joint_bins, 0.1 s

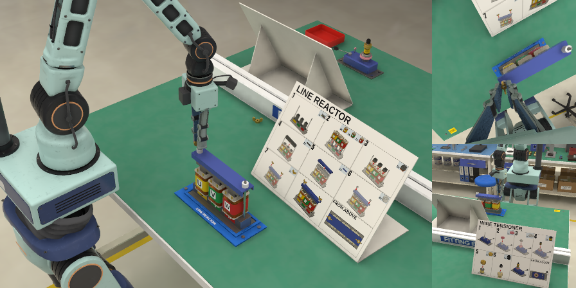R joints 10 12 -7 132 3 36 -3, 357 -94 185, -1 1 -100, -27 -96 0, 14. Torso joints 410. Base. Camera -452 -1120 1165, 51 61 -61, 77 -64 0

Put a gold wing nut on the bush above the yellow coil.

128 128 128 128 128 128 128 0 128 128 128 128
